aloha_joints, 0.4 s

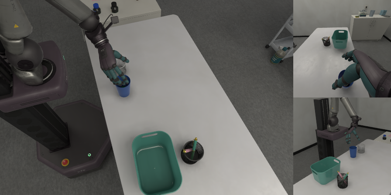R joints -1 13 13 137 107 -56 13, 400 -91 909, 56 -19 -81, -33 -94 0, 96, tips 15 -8 124, 21 102 125, 4 103 125, -13 103 122, -28 100 104. Torso joints 614. Camera 312 -598 1574, 17 47 -87, 95 -32 2
[-0.018, 0.233, 0.227, 2.383, 1.871, -0.976, 0.226, 1.00, 0.015, -0.008, 0.124, 0.021, 0.102, 0.125, 0.004, 0.103, 0.125, -0.013, 0.103, 0.122, -0.028, 0.100, 0.104, 0.614]

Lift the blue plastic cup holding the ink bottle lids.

[-0.034, 0.248, 0.250, 2.382, 1.943, -1.004, 0.203, 1.00, 0.015, -0.009, 0.124, 0.021, 0.102, 0.126, 0.004, 0.103, 0.125, -0.013, 0.103, 0.122, -0.028, 0.102, 0.104, 0.614]
